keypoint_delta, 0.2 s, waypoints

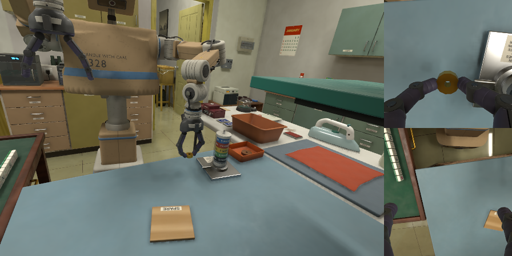R -351 72 527, 0 100 0, 95 0 33, 126, tips 0 -74 146, 0 74 147. L 20 348 644, 0 100 -1, 88 0 47, 22, tips 0 19 144, 0 -19 145. Base. Camera 425, 3 35 94, 100 -8 0

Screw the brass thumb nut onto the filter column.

R500500500 L513451501486499497514499507t500465479i500549465 B500500500
